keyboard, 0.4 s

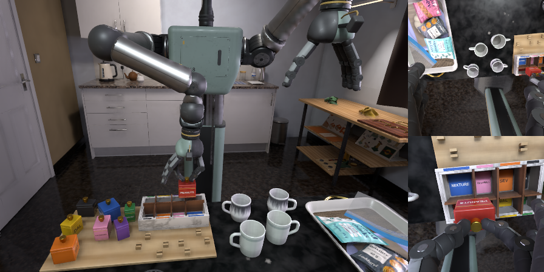R -48 414 690, -7 100 -3, -99 -7 -11, 11, tips 0 -15 144, 23 78 145, 0 14 146, -23 78 145. L 276 67 558, 0 100 0, -100 0 4, 126, tips 0 76 145, 23 -74 147, 0 -74 147, -23 -74 147. Base. Camera 1322, 1 35 94, 100 -2 0

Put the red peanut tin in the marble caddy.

R> d22 f10 w17 x11
